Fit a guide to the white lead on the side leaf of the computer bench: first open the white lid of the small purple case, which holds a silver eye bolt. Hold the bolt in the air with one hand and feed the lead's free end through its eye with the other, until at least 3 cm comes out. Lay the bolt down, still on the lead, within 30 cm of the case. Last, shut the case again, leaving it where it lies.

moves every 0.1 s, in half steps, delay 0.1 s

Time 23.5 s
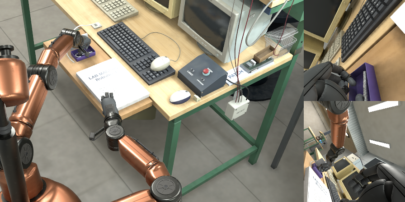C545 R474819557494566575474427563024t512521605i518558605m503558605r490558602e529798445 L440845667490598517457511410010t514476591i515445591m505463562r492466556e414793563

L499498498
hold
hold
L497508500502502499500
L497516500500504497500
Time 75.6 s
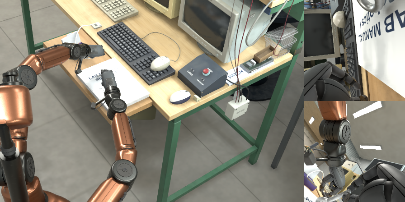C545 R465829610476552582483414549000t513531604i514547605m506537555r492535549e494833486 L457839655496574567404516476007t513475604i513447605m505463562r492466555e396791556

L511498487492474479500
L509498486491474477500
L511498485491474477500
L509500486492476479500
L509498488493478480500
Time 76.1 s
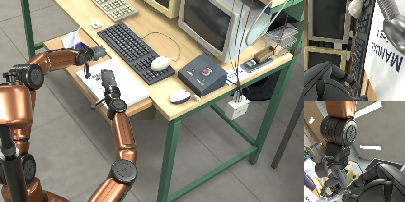C545 R465829610476552582483414549000t513531604i514547605m506537555r492535549e494833486 L460840651497580559418532452007t513475604i513447605m505463562r492466555e404783551

L504498492496484488500
L502498496499494496500
hold
L498500501
L497496502
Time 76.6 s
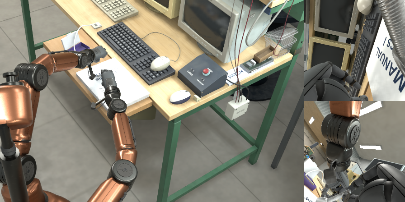C545 R465829610476552582483414549000t513531604i514547605m506537555r492535549e494833486 L461840650498582557426537444007t513475604i513447605m505463562r492466555e409780548

L484488512
L469478522
L457478522498498504500
L450484517493498508500
L448492506489496513500
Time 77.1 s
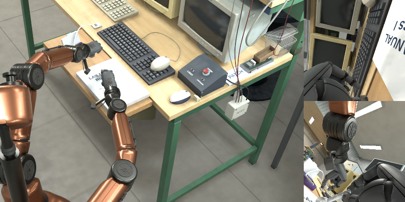C545 R465829610476552582483414549000t513531604i514547605m506537555r492535549e494833486 L453836654495583556425534443007t513475604i513447605m505463562r492466555e405781549

L444502499487492517500
L446504495487492517500
L449506495487492517500
L460514500491494512500
L477516502
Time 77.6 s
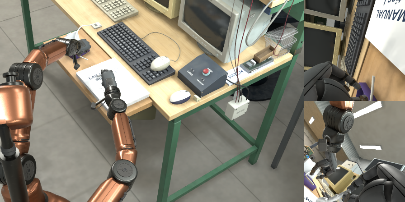C545 R465829610476552582483414549000t513531604i514547605m506537555r492535549e494833486 L439837654480587546425517435007t513475604i513447605m505463562r492466555e404779548

L490512503498500501500
hold
hold
L499498498
hold
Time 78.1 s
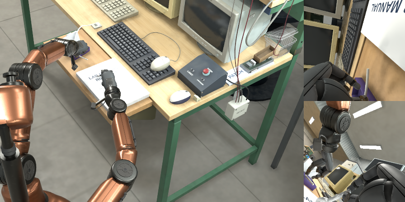C545 R465829610476552582483414549000t513531604i514547605m506537555r492535549e494833486 L437839654479587544425515435007t513475604i513447605m505463562r492466555e404780549

L498502501
L498506504
L498510507
L498512507
L498512507
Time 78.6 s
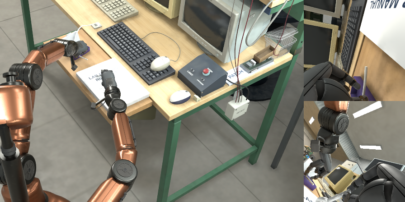C545 R465829610476552582483414549000t513531604i514547605m506537555r492535549e494833486 L436841655479587544426515435007t513475604i513447605m505463562r492466555e403781550

L496510508
L496508505
hold
L500500500
hold
hold
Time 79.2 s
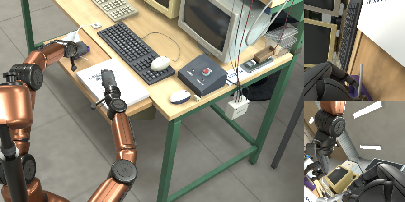C545 R465829610476552582483414549000t513531604i514547605m506537555r492535549e494833486 L435843657479587544425515435007t513475604i513447605m505463562r492466555e403784552

Lt500496500i501505500
hold
Lt500496500i501505500
Lt500496500i500503500
Lt500497499i500505498m500500499
Lt500498500i500501500m500501500
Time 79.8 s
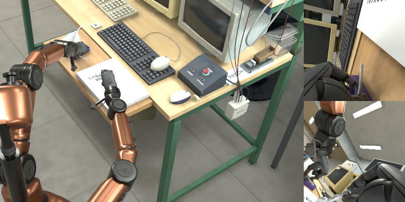C545 R465829610476552582483414549000t513531604i514547605m506537555r492535549e494833486 L435843657479587544425515435000t513470604i514452606m505463562r492466555e403784552

Lt500498499i501504499
Lt500494498i501508498m500500498r500500498
Lt501490497i502511496m500500497
Lr500500497
Lm500500497
R494498502500504500500 L502492499t500494498i500506498r500500498
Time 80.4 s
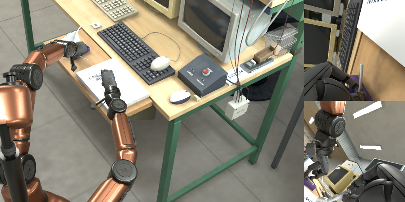C545 R465829610476552582483414549000t513531604i514547605m506537555r492535549e494833486 L435843657479587544425515435000t513468604i515457605m505464560r492466553e403784552

R484494505500512500500 L506480498t500495498i500505498m500500497r500500498
R475492506497516500500 L511474495500506503500t500497499i500504499r500500498
R475490506497518500500 L515474494499514506500t500498499i500503499r500499498
R473490507497520500500 L520478493497522510500i500502499r500499499
R473492507496520501500 L525484494494528512500t500498500m500500501r500499501
